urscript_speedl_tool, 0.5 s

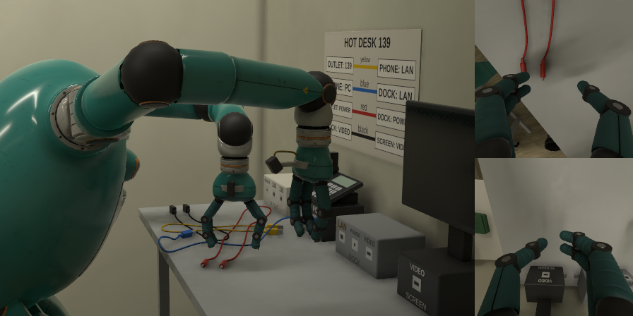R 127 316 1147, -1 100 0, -38 0 93, 19, tips 0 -19 146, 12 17 146, -12 17 146. L -7 410 1398, -1 100 -1, 98 1 -19, 75, tips 0 47 146, 12 -45 147, -12 -45 147. Base. Camera 471, 0 17 99, 100 0 0

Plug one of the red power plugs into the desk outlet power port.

speedl(in_tool([0.000, 0.000, 0.000, 0.00, 0.00, 0.00]), a=5) # right
rq_move(216) # right
set_thumb([0.000, 0.000, 0.000]) # right
set_index([0.000, 0.000, 0.000]) # right
set_middle([0.000, 0.000, 0.000]) # right
speedl(in_tool([0.029, 0.004, 0.081, 0.00, 0.00, 0.02]), a=5) # left
rq_move(103) # left
set_thumb([0.000, 0.000, 0.000]) # left
set_index([0.000, 0.000, 0.000]) # left
set_middle([0.000, 0.000, 0.000]) # left
set_base([0.000, 0.000, 0.000])
